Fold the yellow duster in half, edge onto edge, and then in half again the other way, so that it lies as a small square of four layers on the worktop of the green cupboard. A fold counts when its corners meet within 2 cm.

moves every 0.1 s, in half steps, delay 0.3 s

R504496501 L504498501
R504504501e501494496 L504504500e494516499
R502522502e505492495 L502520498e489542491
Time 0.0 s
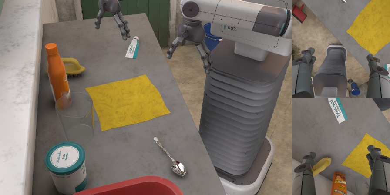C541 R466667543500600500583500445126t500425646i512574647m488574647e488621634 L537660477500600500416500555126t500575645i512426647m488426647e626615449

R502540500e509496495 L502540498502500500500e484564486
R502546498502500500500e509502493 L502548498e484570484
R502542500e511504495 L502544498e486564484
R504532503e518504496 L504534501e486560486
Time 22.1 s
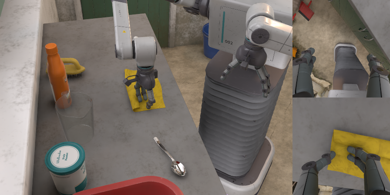C541 R500708480499600501455499589027t500478646i512522646m488522647e481618567 L582672461500600500416500555126t500575645i512426647m488426647e668638431

R499496506t500505500i500495500m500495500
R499496506t500505500i500495500m500495500
R499498506t500505500i500495500m500495500
R499498508t500505500i500495500m500495500
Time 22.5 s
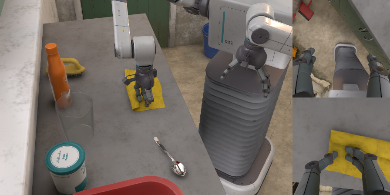C541 R499708482500600501455499589013t500485646i512515647m488515647e481618569 L582672461500600500416500555126t500575645i512426647m488426647e668638431

R501496508t500505500i500495500m500495500
R499496506t500505500i500495500m500495500
R499496506t500505500i500495500m500495500
R499498506t500505500i500495500m500495500
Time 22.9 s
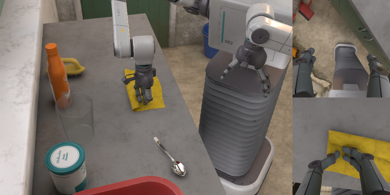C541 R498708483499600501455499589002t500491646i512509647m488509647e481618570 L582672461500600500416500555126t500575645i512426647m488426647e668638431

R499498508t500505500i500495500m500494500
Rt500503499i500497499m500497499
R502494504t500504498i500496498m500496498
R504478501t500505498e500502498
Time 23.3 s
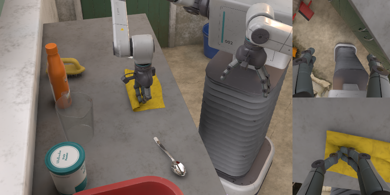C541 R498708484500600501455499589000t500495646i512505647m488505647e480618571 L582672461500600500416500555126t500575645i512426647m488426647e668638431

R508460501
R514454502
R519460506
R515476504i500496499
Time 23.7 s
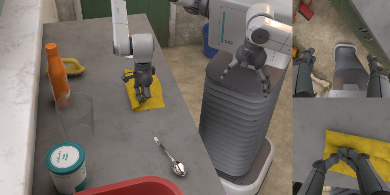C541 R498705485500600501455499589000t500496646i512504647m488503647e480617573 L582672461500600500416500555126t500575645i512426647m488426647e668638431

Rt500504498
Rt500498499i500500499m500500499
Ri500500499
R502496502
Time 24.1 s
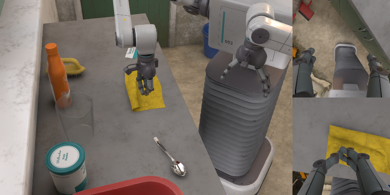C541 R501699485499600501455499589000t500497646i512504647m488504647e481615574 L582672461500600500416500555126t500575645i512426647m488426647e668638431

Rt500501500i500499500
Rt500502500m500499500
Rt500502499
Rt500501499m500499500
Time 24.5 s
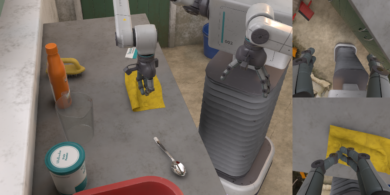C541 R500699485500600501455499589000t500494645i512504647m488504646e481615574 L582672461500600500416500555126t500575645i512426647m488426647e668638431

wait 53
R500498498500510500500t500501500m500500499
R498498496500520500500t500493501i500507501m500508501
R497502494500522500500t500480501i500518500m500519501
R497504494500522500500t500474500i500523500m500527501
R497508494500522500500t500479499i500522499m500522499
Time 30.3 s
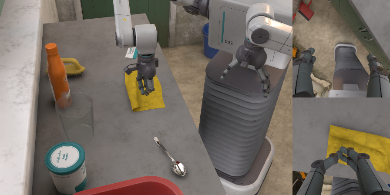C541 R500699485500600501459499591000t500495646i512504647m488504646e482615573 L582672461500600500416500555126t500575645i512426647m488426647e668638431

R498512496500520500500m500513499
R500518498500516500500
R502520500498512500500
R502520500
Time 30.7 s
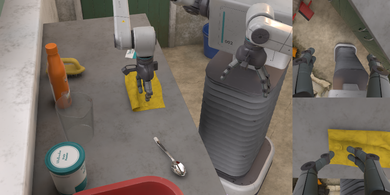C541 R499701483500600502474499597042t500469646i512527647m488529647e482615571 L582672461500600500416500555126t500575645i512426647m488426647e668638431

R500520502
R500516502e495516489
R502510502
hold
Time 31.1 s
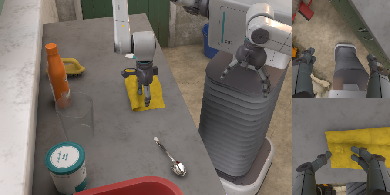C541 R499705483500600501481499598049t500466645i512532646m488532647e482615570 L582672461500600500416500555126t500575645i512426647m488426647e668638431

hold
hold
R500498504t500505500i500495500m500495500
R501498506
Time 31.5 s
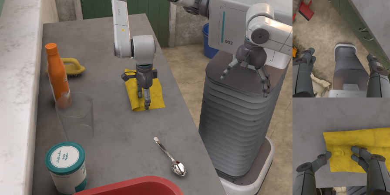C541 R499708483500600501481499598049t500466645i512532646m488532647e481617570 L582672461500600500416500555126t500575645i512426647m488426647e668638431

R501498508t500505500i500495500m500495500
R501496508t500505500i500495500m500495500
R499496508t500505500i500495500m500495500
R499498508t500505500i500495500m500495500
R501498508t500505500i500495500m500495500
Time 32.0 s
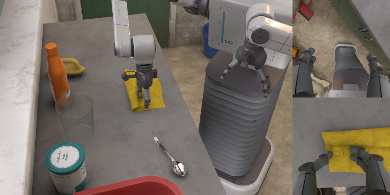C541 R499708484500600501481499598039t500471645i512527646m488527647e481617571 L582672461500600500416500555126t500575645i512426647m488426647e668638431

R501496508t500505500i500495500m500495500
R501496508t500505500i500495500m500495500
R501498508t500505500i500495500m500495500
R501498508t500505500i500495500m500495500
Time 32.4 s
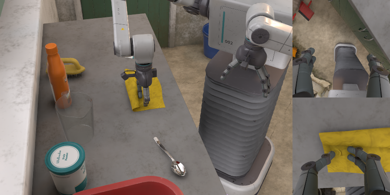C541 R499708485500600501481499598028t500477645i512522646m488522647e481617572 L582672461500600500416500555126t500575645i512426647m488426647e668638431

R501496508t500505500i500495500m500495500
R501496508t500505500i500495500m500495500
R501496508t500505500i500495500m500495500
R501498508t500505500i500495500m500495500
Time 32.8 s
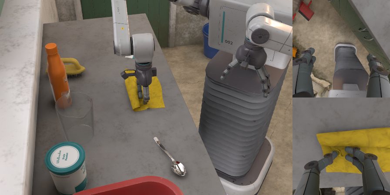C541 R498708487500600501481499598015t500484645i512516647m488516647e480617573 L582672461500600500416500555126t500575645i512426647m488426647e668638431

R501498508t500505500i500495500m500495500
R501498508t500505500i500495500m500495500
R499496508t500505500i500495500m500495500
R499496508t500505500i500495500m500494500
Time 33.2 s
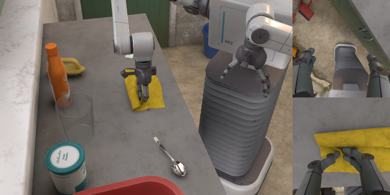C541 R498708488500600501481499598003t500490645i512510647m488510647e480617575 L582672461500600500416500555126t500575645i512426647m488426647e668638431

R501498506t500506499i500493499m500494499
Rt500503499i500495499m500496499
Rt500506497i500494497m500496498
hold
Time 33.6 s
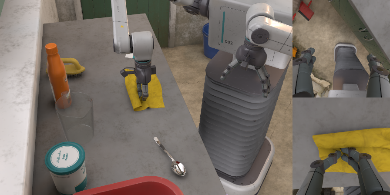C541 R498708489500600501481499598000t500492647i512508648m488506648e480617576 L582672461500600500416500555126t500575645i512426647m488426647e668638431

hold
R504482501i500495498
R506466499
R509456495t500506498
R511462495
R510476497
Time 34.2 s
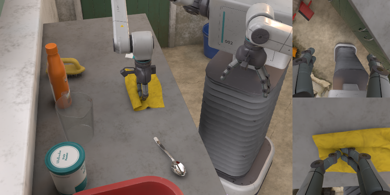C541 R498706489500600501481499598000t500492647i512507648m488505647e480616577 L582672461500600500416500555126t500575645i512426647m488426647e668638431

hold
hold
hold
hold
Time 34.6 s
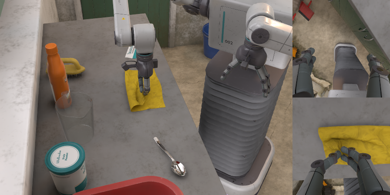C541 R500700488500600501481499598000t500492647i512507648m488505647e481614577 L582672461500600500416500555126t500575645i512426647m488426647e668638431

R508478499502498502500
R517460494500496502500
R533462488500492500500
R547476486500490500500
R551494490500492500500e506498469
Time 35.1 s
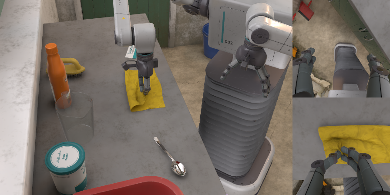C541 R500697488499600502480498598000t500493647i512507648m488505647e482613576 L582672461500600500416500555126t500575645i512426647m488426647e668638431

R546506494500494500500
R528506499
hold
hold
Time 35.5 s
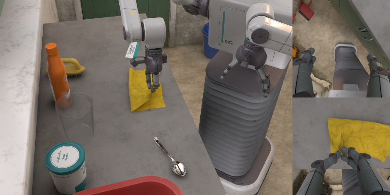C541 R510694485499600501474498597000t500493647i512507648m488505647e484611572 L582672461500600500416500555126t500575645i512426647m488426647e668637431

hold
hold
R502498502
hold
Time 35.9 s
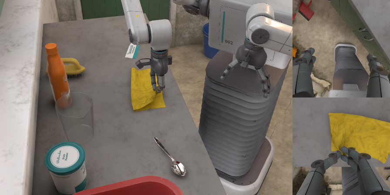C541 R512695485499600501473498596000t500493647i512507648m488505647e484611571 L582672461500600500416500555126t500575645i512426647m488426647e668638431

hold
R501498510
R499502520
R499506526
R499512526
R500516520
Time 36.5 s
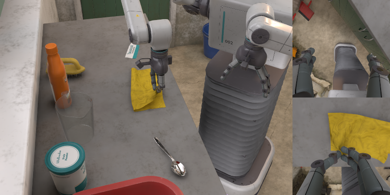C541 R512695487500600501473499596000t500493647i512507648m488505647e484611573 L582672461500600500416500555126t500575645i512426647m488426647e668638431

R500516516
R501512510
hold
hold
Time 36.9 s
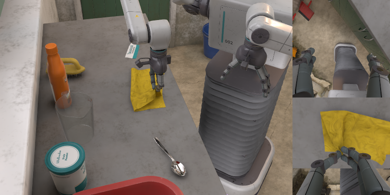C541 R511699491500600501473499596000t500493647i512507648m488505647e482612576 L582672461500600500416500555126t500575645i512426647m488426647e668638431

R502498502
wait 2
R505500489500502500500
R507502479500506500500
R511506472500510500500
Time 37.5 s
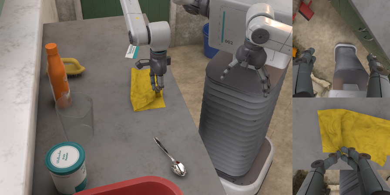C541 R511700492500600501473498596000t500493647i512507648m488505647e482613576 L582672461500600500416500555126t500575645i512426647m488426647e668638431

R513508472500514500500e500514464
R513510474500516500500e494524467
R511512478500516500500e498520466
R511510478498514500500e500514470
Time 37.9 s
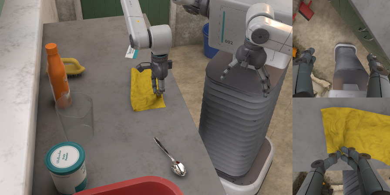C541 R513702486500600502480498598000t500493647i512507648m488505647e483613570 L582672461500600500416500555126t500575645i512426647m488426647e668638431

R512510480498510500500e501514472
R507504489498506500500e501510480
hold
hold
